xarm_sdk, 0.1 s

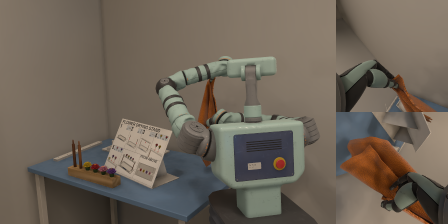R 543 -21 279, 73 -63 -28, 62 77 -13, 20, tips 13 17 105, 13 63 106, 5 37 62. L 537 13 514, 61 0 -79, -78 -20 -60, 0, tips 11 -35 106, 14 -48 107, 5 -38 52. Base. Camera -1205 565 746, 96 -18 -21, -19 -98 -2
right.set_servo_cartesian([542.8, -20.7, 279.4, -155.0, 72.3, 165.3])
right.set_gripper_position(216)
right.move_thumb(12.8, 16.6, 104.7)
right.move_index(13.3, 62.7, 105.7)
right.move_middle(5.3, 36.7, 62.1)
left.set_servo_cartesian([537.3, 12.6, 514.2, -143.0, -7.1, -80.7])
left.set_gripper_position(0)
left.move_thumb(11.0, -35.2, 105.6)
left.move_index(13.6, -47.8, 106.7)
left.move_middle(5.3, -38.2, 52.3)
base.move(0.0, 0.0, 0.0)

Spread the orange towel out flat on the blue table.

right.set_servo_cartesian([537.6, -17.1, 277.7, -155.4, 72.3, 165.1])
right.set_gripper_position(238)
right.move_thumb(13.0, 16.0, 104.6)
right.move_index(12.3, 63.7, 105.7)
left.set_servo_cartesian([537.2, 12.4, 514.4, -143.0, -7.0, -80.7])
left.move_thumb(15.5, -61.0, 95.2)
left.move_index(18.4, -20.0, 94.5)
left.move_middle(5.3, -38.2, 52.1)
